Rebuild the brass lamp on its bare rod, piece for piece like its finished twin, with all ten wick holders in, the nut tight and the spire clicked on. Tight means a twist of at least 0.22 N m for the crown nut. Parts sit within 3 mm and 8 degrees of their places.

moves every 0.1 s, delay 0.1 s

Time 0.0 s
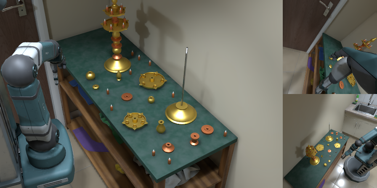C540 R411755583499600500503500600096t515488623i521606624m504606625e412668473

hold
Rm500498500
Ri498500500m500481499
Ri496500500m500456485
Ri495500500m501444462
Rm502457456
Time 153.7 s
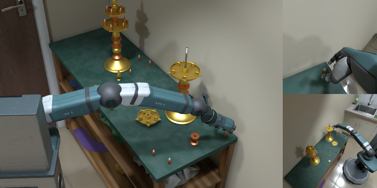C540 R593800544517590541593500462024t515520624i516574625m507544574e472730519

R507509503
R507515503t500504500i500496500
R505517503t500503500
R503514502t500509498i501491498m500500498
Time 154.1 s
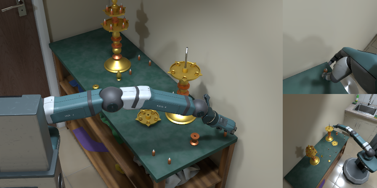C540 R595802545516590541593500462019t515524624i515571625m507544574e474737519

R502511501t500503500i500498500m499500500
Rt501508498i501492498m500500498
R500502500500500500500t500495501i500504501m500500501
Rm500500501
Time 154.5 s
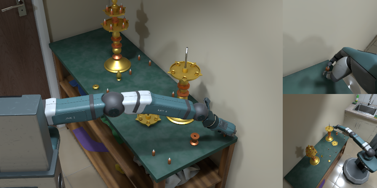C540 R596808546516590541593500462010t515529624i516566624m506544573e474742520

hold
Rt500504501i499498501
Rt500505500
Rt500506500
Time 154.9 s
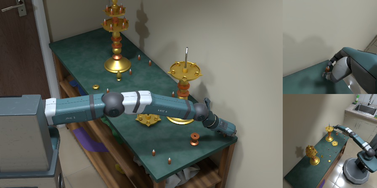C540 R596808546516590541593500462015t515526624i516569625m506544574e474742520

Rt500506500i500494500
Ri501494500
Rt500504500i501494500
Rt500505500i501494500
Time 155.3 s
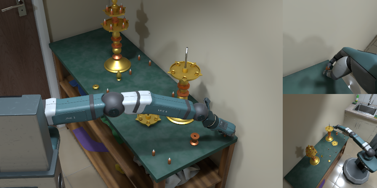C540 R596808546516590541593500462005t515533625i515562626m506544574e474742520

Rt499505500i500494500
Rt500504499i500495499
Rt501509496i502490496m500500498
Rt502515494i503485494m500500497
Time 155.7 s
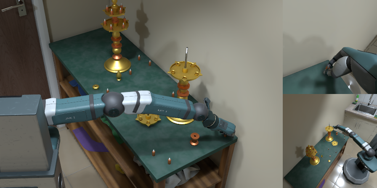C540 R596808546516590541593500462001t515535625i516559627m506544574e474742520

Rt502516494i503485494
Rt502517494i502484494m500500497
Rm500500497
R500498500m500500497
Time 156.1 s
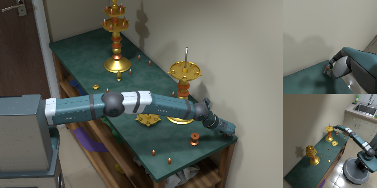C540 R596808546516590541593500462000t515536624i517558626m506544571e474742520

R500493500m500500497
R499486500
R496475500m500500497
R492465501500499500500
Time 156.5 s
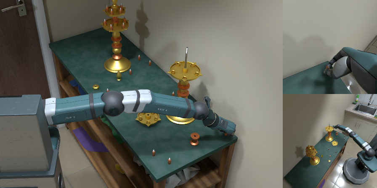C540 R596805546516590541593500462000t515536624i516558626m506544567e474740519

R485456502m500500497
R479452503
R476450504500499500500
R475450506499498501500m500501498
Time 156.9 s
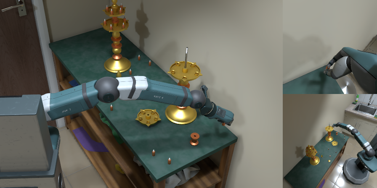C540 R591788546517590541593500463000t515536624i516558626m506544565e469721519

R474451507499498501500
R473452508500498501500
R472452509500498501500
R472453510500498501500
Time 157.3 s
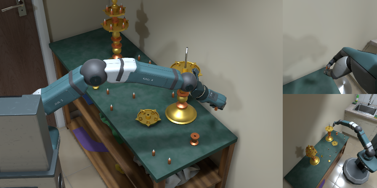C540 R581770548516590541594500465000t515536624i516558626m506545563e459702519

R471454512500497501500
R470456514500497500500
R467459518500496500500
R465464522500495501500
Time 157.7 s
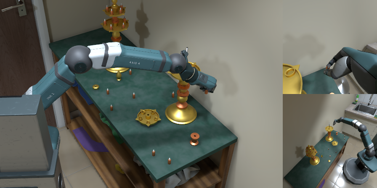C540 R567748553514590542595499469000t515536624i516558626m506545563e446688519

R463471527499494501500
R461478532500493501500
R461487536500492501500
R462494536500492501500
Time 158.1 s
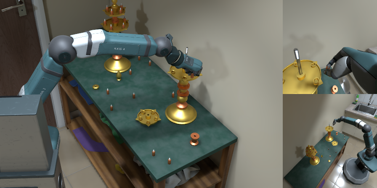C540 R552736564511590543597500476000t515536624i516558626m506545563e433679520

R468502532500493500500
R475508526500494500500
R484513518500496501500
R492513511
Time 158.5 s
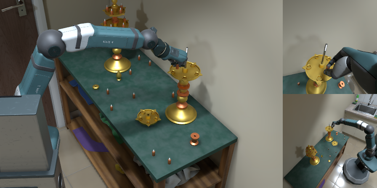C540 R538736576507590543599499486000t515536624i516558626m506545563e425675521

R496509505
R498505502
R499502501
hold
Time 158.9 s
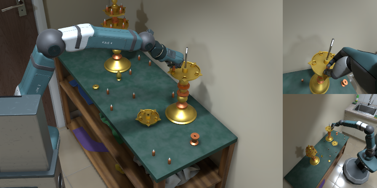C540 R536740579505590544599500488000t515536624i516558626m506545563e425675522

hold
R499503502500499500500
R498506502
R499507502
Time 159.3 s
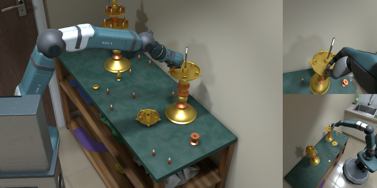C540 R536741580505590543599500489000t515536624i516558626m506545563e425675522

R500505501
R500504500
R500503500
R500502500
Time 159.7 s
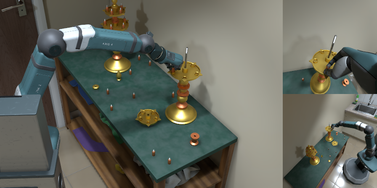C540 R536743580505590544599500489000t515536624i516558626m506545563e426675523

hold
hold
hold
R500502500
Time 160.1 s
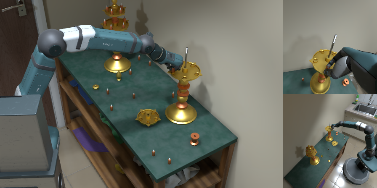C540 R536743580505590544599500489000t515536624i516558626m506545563e426676523

R500504500
hold
hold
R500501500
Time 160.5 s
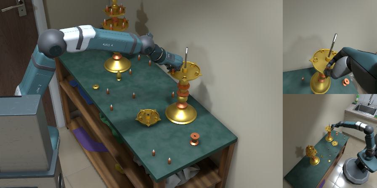C540 R536744580505590544599500489000t515536624i516558626m506545563e426676523

hold
Rt501512496i502488496
Rt501504499i501496499
Rt500499500i500501500
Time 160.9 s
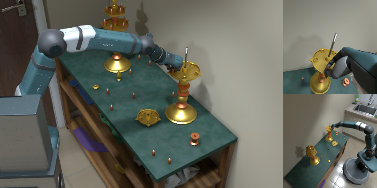C540 R536744580505590544599500489000t515536624i516558626m506545563e426676523

Rt500497500i500503500
Rt500495500i499504500
Rt499492500i499507499m500499505
Rt499491500i499505499m500499504
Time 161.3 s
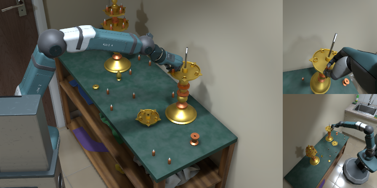C540 R536744580505590544599500489004t516534624i516561626m506545563e426676523

Rt499491500m500499508
R500498499t500496500m500500505
R499489496t500501500
R499480491499500499500m500500502
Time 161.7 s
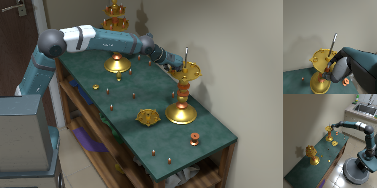C540 R536744580505590543599500489015t515525624i515567625m507543570e426676523

R497480483498500499500i500499500m500500502
R496487475497500500500m500500502
R495500466495500500500m500500502
R495511459493500499500m500500502
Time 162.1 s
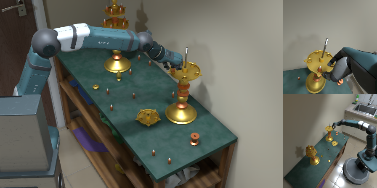C540 R534737571506591540599499488013t515527624i515566625m507544572e422673520

R495521455493500499500
R495527455492500500500
R496530456492499500500
R497533458492499500500
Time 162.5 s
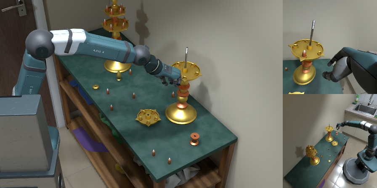C540 R532747553507595531599497489012t515527624i515566625m507543574e418672515

R497535459492499501500
R498536460492499501500
R498537460492499501500
R498537460493499501500
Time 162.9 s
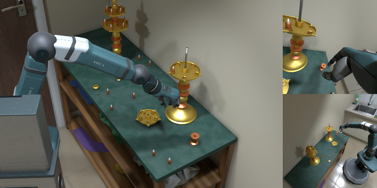C540 R531762536505598520600496491012t515527624i515566625m507543574e420672512

R498538461493499501500
R498538461493499501500
R498539462493499502500
R498538463493499502500
